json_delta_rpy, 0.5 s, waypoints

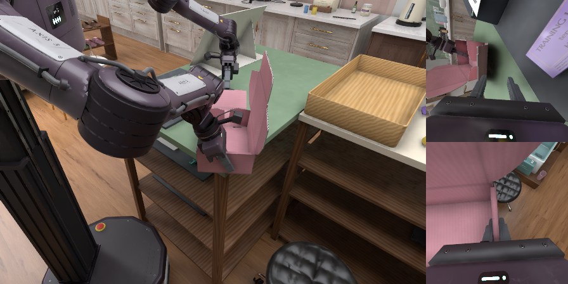R 505 -71 28, 45 -6 -89, -12 -99 1, 9. L 537 340 61, -9 -80 -59, 6 59 -81, 46. Base. Camera 417 -625 544, 6 79 -61, 100 -6 1

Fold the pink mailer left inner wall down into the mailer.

{"right": {"position": {"x": -0.7, "y": -2.4, "z": -0.4}, "rotation": {"roll": -0.3, "pitch": 0.0, "yaw": -0.5}, "grip": 0.05}, "left": {"position": {"x": -1.2, "y": -2.7, "z": 1.3}}, "base": {"forward": 0.1, "left": 0.2, "turn_left": 0.0}}
